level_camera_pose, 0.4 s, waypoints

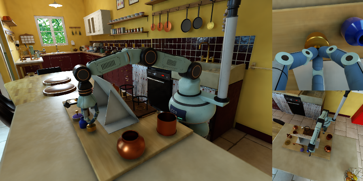R -252 392 648, 0 100 0, 1 0 100, 3, tips 0 -8 146, 9 5 147, -9 5 147. Base. Camera 477, -1 34 94, 100 4 0
R437598412500600500501500600003t500500500i500500500m500500500 B500500500

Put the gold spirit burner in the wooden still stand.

R437594412501600500501500600010t500516491i478488484m520488485
